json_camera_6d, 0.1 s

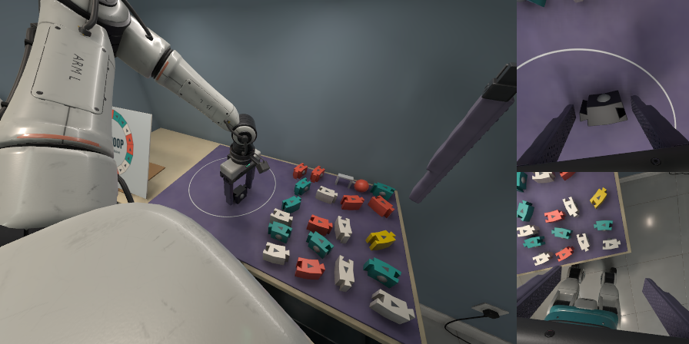R 245 54 169, 0 76 65, 70 46 -55, 128. L -68 73 614, -12 69 71, -62 51 -60, 88. Base. Head 46 40. Camera 487, 0 -76 -64
{"right": {"position": [0.245, 0.054, 0.169], "rotation": [0.718, -0.449, 0.531, 0.696, 0.465, -0.547], "gripper": 0.128}, "left": {"position": [-0.068, 0.073, 0.614], "rotation": [0.774, 0.515, -0.368, -0.621, 0.507, -0.598], "gripper": 0.088}, "base": [0.000, 0.000, 0.000], "head": [0.800, 0.701]}

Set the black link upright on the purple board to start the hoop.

{"right": {"position": [0.245, 0.054, 0.169], "rotation": [0.718, -0.449, 0.531, 0.696, 0.465, -0.547], "gripper": 0.128}, "left": {"position": [-0.067, 0.074, 0.614], "rotation": [0.744, 0.618, -0.254, -0.622, 0.503, -0.601], "gripper": 0.088}, "base": [0.000, 0.000, 0.000], "head": [0.800, 0.700]}
